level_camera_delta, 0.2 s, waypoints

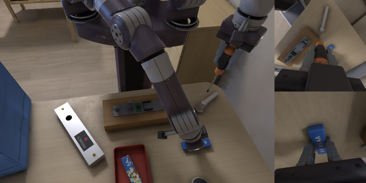R 226 605 239, 43 90 7, -15 -1 99, 30. L 270 351 394, 0 100 0, 70 0 -71, 30. Base. Camera 621, 2 79 62, 100 -2 0

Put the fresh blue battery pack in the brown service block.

R499497500500500500470 L500500500500500500491 B500500500
